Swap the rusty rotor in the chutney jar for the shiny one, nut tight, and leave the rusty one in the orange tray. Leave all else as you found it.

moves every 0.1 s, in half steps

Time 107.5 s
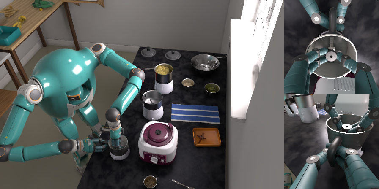C543 R435800463585542531535500406000t500508641i512494643m488494644e312763432 L451791460500600500517500599019t500519645i512483646m488484646e481730529

L500500500500496500500t500502500i500498500m500498500
L500500500500496500500t500502500i500497500m500497500
L500500500500492500500t500503500i500496500m500496500
L501498502500482500500i500497500m500497500
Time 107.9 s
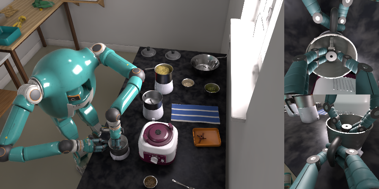C543 R435800463585542531535500406000t500508640i512494643m488494644e312763432 L451791460500600500513500599025t500522645i512480646m488480646e481730529

L501498502500450500500t500501500i500496500m500497500
L501498502500414500500t500501500m500497500
L500498500500396500500
L500498500502394499500
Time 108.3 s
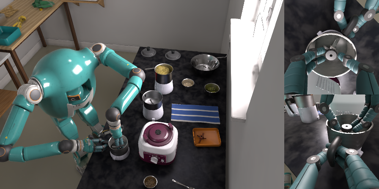C543 R435800463585542531535500406000t500508640i512494643m488494644e312763432 L451791460500600500459500591030t500524645i512477646m488477646e481730529

L497500499502394499500t500501500
L499500498500392500500
L499500498500392500500
L500500500500392500500
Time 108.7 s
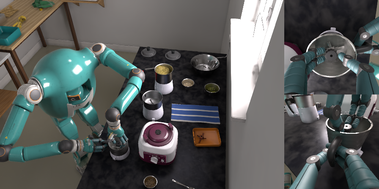C543 R435800463585542531535500406000t500508641i512495643m488494644e312763432 L451791460500600500406500534031t500525645i512477646m488477646e480730529

L500500500500394500500
L502500499500392500500
L501500497502392499500
L501500497502392499500
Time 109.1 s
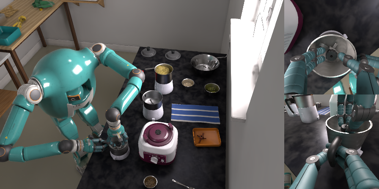C543 R435800463585542531535500406000t500508641i512494643m488494644e312763432 L451791460500600500410500456031t500525645i512477646m488477646e480731529

L502500499499392498500
L501500502499392498500
L500500500500394500500
L502500499500392500500
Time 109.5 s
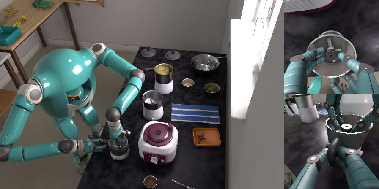C543 R435800464585542531535500406000t500508640i512494643m488494644e312763432 L451791460500600500469500405031t500525645i512477646m488476646e480732529

L502500499500392500500
L503500501502392499500
L501500502502394499500
L500500500500392500500
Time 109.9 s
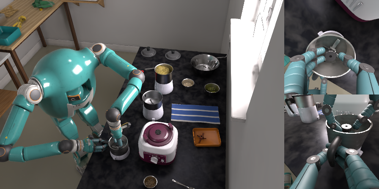C543 R435800463585542531535500406000t500508640i512495643m488494644e312763432 L451791460500600500547500412031t500525645i512477646m488476646e480732529

L500500500500392500500
L501500502500394500500
L501500502500394500500
L501500502502392499500
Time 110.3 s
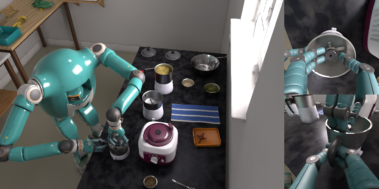C543 R435800463585542531535500406000t500508641i512495643m488494644e312763432 L451791460500600500596500472031t500525645i512477646m488476646e481733529

L501500502502392499500
L498500501500400500500
L498500501500436500500
L500500500
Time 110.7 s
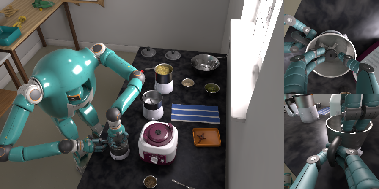C543 R435800463585542531535500406000t500508640i512494643m488494644e312763432 L451791460500600500592500538031t500525645i512477646m488476646e480734529

hold
hold
L500502500t500497500i500504500m500503500
L499504503500502500500t500496500m500504500
Li500504500
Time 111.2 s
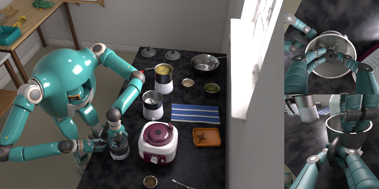C543 R435800463585542531535500406000t500508641i512495643m488494644e312763432 L451791460500600500592500539026t500522645i512480646m488479646e480735529

L500500500500504500500t500496500i500504500m500504500
L500500500500506500500t500496500m500504500
L500500500500510500500t500497499i500502499m500502499
L502500499500526500500t500486494i500512496m500510496
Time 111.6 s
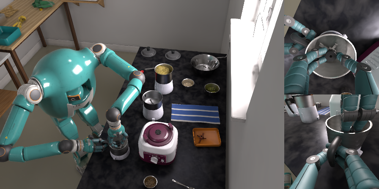C543 R435800463585542531535500406000t500508641i512495643m488494644e312763432 L451791460500600500595500532021t500519645i512481646m488481646e481735529

L502500499500546500500t500475487i500520491m500519492
L502500499500572500500t500474487i500522491m500520492
L501498497498592501500t500474487i500522491m500521492
L499498498498602501500
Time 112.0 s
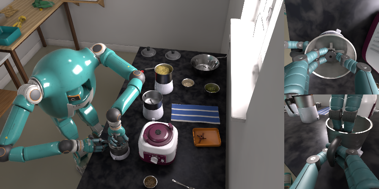C543 R435800463585542531535500406000t500508640i512494643m488494644e312763432 L451791460499600500597501476017t500517644i512483646m488483645e481734529

L499498498500604500500
L499498498500604500500t500475488m500520492
L498498497500602500500
L497500499498604501500t500477489i500520492m500519493
